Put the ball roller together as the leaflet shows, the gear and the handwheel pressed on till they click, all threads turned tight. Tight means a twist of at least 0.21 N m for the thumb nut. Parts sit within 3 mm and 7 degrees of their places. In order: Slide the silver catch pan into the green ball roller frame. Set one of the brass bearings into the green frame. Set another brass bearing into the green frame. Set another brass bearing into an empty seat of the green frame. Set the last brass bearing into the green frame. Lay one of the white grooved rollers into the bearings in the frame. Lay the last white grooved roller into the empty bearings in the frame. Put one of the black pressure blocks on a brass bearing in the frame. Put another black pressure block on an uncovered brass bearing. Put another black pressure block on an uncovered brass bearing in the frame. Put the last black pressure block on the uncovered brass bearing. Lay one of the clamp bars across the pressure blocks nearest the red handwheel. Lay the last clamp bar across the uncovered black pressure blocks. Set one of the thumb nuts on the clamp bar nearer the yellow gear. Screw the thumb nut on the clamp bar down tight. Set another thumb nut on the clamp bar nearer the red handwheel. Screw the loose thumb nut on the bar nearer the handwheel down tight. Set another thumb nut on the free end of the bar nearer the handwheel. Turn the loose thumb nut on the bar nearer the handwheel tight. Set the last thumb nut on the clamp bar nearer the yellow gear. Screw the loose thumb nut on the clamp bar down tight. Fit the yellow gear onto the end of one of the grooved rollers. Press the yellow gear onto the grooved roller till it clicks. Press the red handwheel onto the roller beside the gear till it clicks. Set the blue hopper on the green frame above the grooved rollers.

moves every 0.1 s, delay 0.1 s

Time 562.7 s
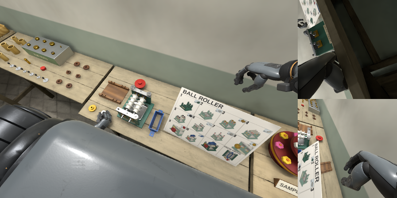C559 R594600325500600500469500595021t517528623i525566625m506565625r487540567e624577219 L428685328467519593408516464017t516477624i525433625m506455565r487458558e396593270 E522560

Lm500500506r500502506
Lm500500506r500501505
Lt500502500m500500505r500500504
hold
Lt500501500m500500502r500500502
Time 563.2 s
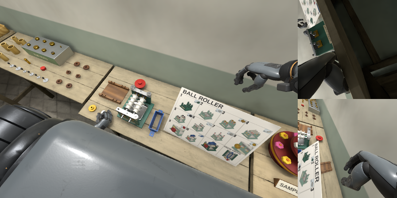C559 R594600325500600500469500595021t517528623i525566625m506565625r487540567e624577219 L428685328467519593408516464029t517485624i526424625m506456573r487460565e396593270 E522560

hold
Lm500500501
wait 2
L500496500497497496500
L501492500494494493500
L501489501492492490500t500499500
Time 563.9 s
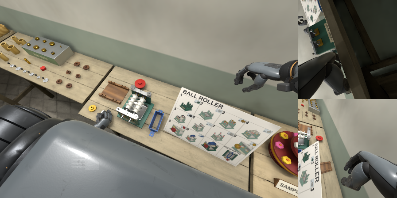C559 R594600325500600500469500595021t517528623i525566625m506565625r487540567e624577219 L428683328464527589412520458030t517486624i526424625m506456575r487460567e394591270 E522560

L501487501491490488500t500498500
L500489501491490488500
L500491501491490488500
L500492501491490488500
L501492502490490488500
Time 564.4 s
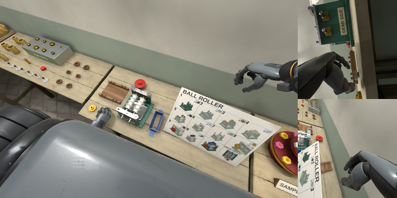C559 R594600325500600500469500595021t517528623i525566625m506565625r487540567e624577219 L428678328457551574428530437028t517484624i526424625m506456575r487460567e389583269 E522560

L500493502490490488500
L500493501491490488500
L500494501491490488500
L500494502491490488500
L499494502491490488500
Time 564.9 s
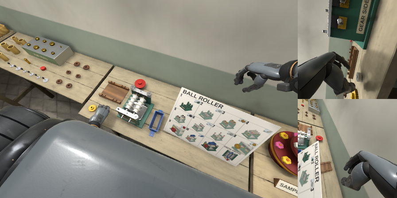C559 R594600325500600500469500595021t517528623i525566625m506565625r487540567e624577219 L428676328458571556448532421028t517484624i526424625m506456575r487460567e385576269 E522560

L499495501490490488500
L499495502491490488500
L499495502491490488500
L499496501490490488500
L499496502490490488500
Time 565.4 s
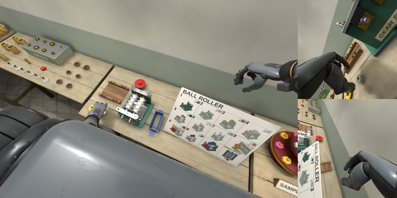C559 R594600325500600500469500595021t517528623i525566625m506565625r487540567e624577219 L428674328468588534472526408028t517484624i526424625m506456575r487460567e383568271 E522560

L499496502491490488500e498484508
L499496502491490488500
L498496501490490488500
L498496501490490488500t500501500i500499500
L498496502491490488500
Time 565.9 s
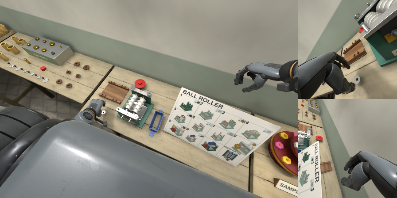C559 R594601325500600500469500595021t517528623i525566625m506565625r487540567e624577219 L428672328488599511497510401029t517485624i526423625m506456575r487460567e382559274 E522560

L498497502491491489500
L498498501492493491500
L499498501495494493500
hold
L500500500499499499500
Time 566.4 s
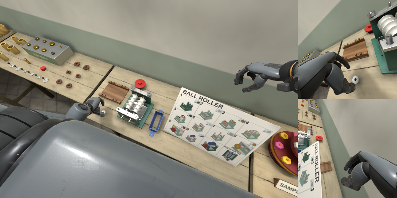C559 R594601325500600500469500595021t517528623i525566625m506565625r487540567e624577219 L428671328500600501509501400029t517485624i526423625m506456575r487460567e382553276 E522560

L500500499
hold
hold
Lt500503500i500496500m500500504
Lt500511501i501486501m500496521
Lt500521500i502479500m500474542
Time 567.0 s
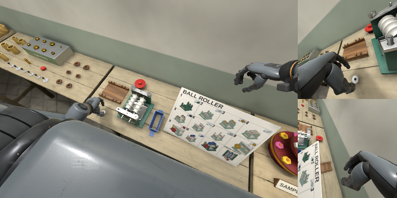C559 R594601325500600500469500595021t517528623i525566625m506565625r487540567e624577219 L428671328500600500509500400031t517486624i526421626m506456577r487460567e382553276 E522560

Lt500524498i502479498m500451543
Lt500518497i501486497m500442527
Li501491498m500463508
Lm500480500
hold
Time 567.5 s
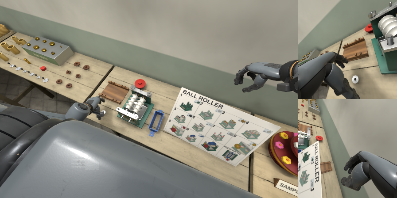C559 R594601325500600500469500595021t517528623i525566625m506565625r487540567e624577219 L428671328500600500509500400096t516512622i529395624m506398625r487460567e382553276 E522560

hold
hold
hold
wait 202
L500495500t500497501i500503501m500503500
L500490500500501500500
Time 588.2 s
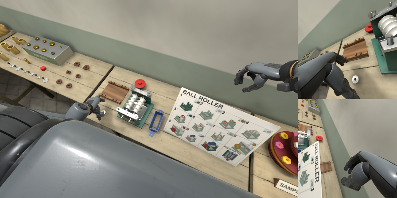C559 R594601325500600500469500595021t517528623i525566625m506565625r487540567e624577219 L428669328500600500509500400096t517512622i529395624m506395624r487460567e382552277 E522560

L500492500500502500500
L501496500500503500500t500496501i500503500m500503500
L500498500500503500500i500503500
L500498500500503500500t500495501i500504500m500503500
L500498500500503500500t500495501i500502501
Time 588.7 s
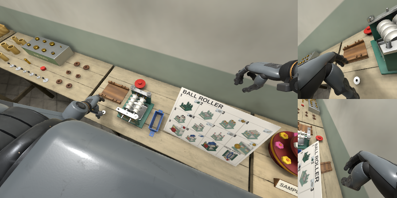C559 R594601325500600500469500595021t517528623i525566625m506565625r487540567e624577219 L428667328500600500503500400090t517506624i528400624m506399624r487460567e382548278 E522560

L500499500500503500500t500492501i500503501m500504500r500500498
L500501500500503500500t500497500i500504500m500505500r500499500
L501501500500503500500t500498500i500502500m500502500r500500499
L501502500500503500500t500501499m500502500r500500501
L500502501500503500500t500497500i500504500m500506501
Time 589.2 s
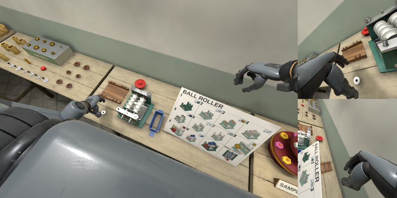C559 R594601325500600500469500595021t517528623i525566625m506565625r487540567e624577219 L428668328500600500498500400082t517502624i528403625m506403624r487459566e382548278 E522560

L500502501500503500500t500496500i500504500
L500501500500503500500t500495500m500505500
L500502500500503500500t500496500i500503500m500505500
L500502500500503500500t500496500i500504500m500505500
L501502500500503500500t500496500m500505500
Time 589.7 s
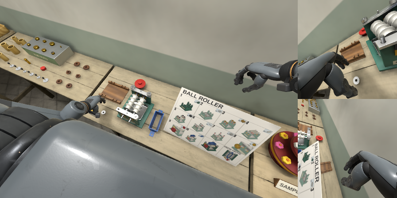C559 R594601325500600500469500595021t517528623i525566625m506565625r487540567e624577219 L428669328500600500492500400069t517496624i528409625m506411625r487460567e382548278 E522560

L500502500500502500500t500496500i500504500m500505500
L500502500500503500500t500496500i500504500m500505500
L500502500500503500500t500496500i499506500m500505500
L500502500500503500500t500496500i500504500m500505500
L500502500500503500500t500496500i500504500m500505500
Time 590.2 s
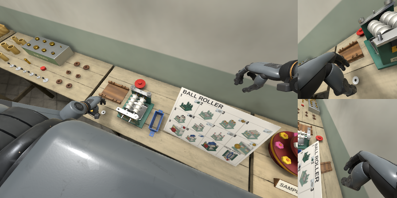C559 R594601325500600500469500595021t517528623i525566625m506565625r487540567e624577219 L428670328500600500487500401056t517490624i527416625m506419625r487460567e382549277 E522560

L500502500500503500500t500496500i500504500m500504500
L501502500500503500500t500496500i500504500m500503500
L500506500t500496500i500505500
L500509500t500496500i500504500
L500506500i500502500m500502500
